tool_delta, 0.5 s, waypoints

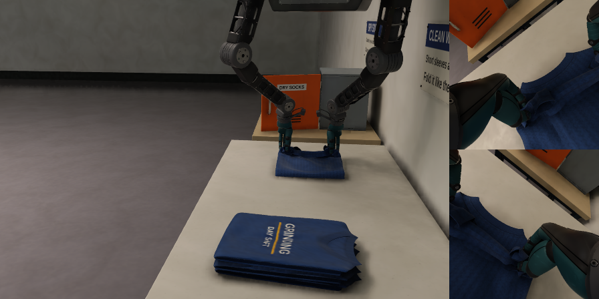R 476 576 1979, -4 95 -31, 15 31 94, 3, tips 15 40 123, 20 58 125, 4 57 124, -12 55 122. L 282 573 2012, -4 95 -30, -16 -31 -94, 2, tips 16 -41 123, 20 -59 125, 3 -58 125, -13 -54 122. Base. Camera 1419, 0 27 96, 100 0 0

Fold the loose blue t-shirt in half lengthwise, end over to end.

R500504499492499499497t501507497i501495498m500499500r500503500 L500495499508500500498t500503500i500501499m501498500r500494500 B500500500
